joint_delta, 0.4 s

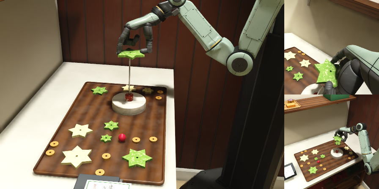R joints 66 5 128 30 -91 -10, 398 -367 243, 31 7 -95, 75 -64 19, 40, tips 22 21 129, 28 109 152, 8 52 89, -13 48 80. Torso joints 735. Base. Camera 1125 385 624, -64 -61 -47, -70 71 4

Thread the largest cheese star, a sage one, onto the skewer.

R500481477499538478485t500501500i500493500m500500500r500500500 B500500500
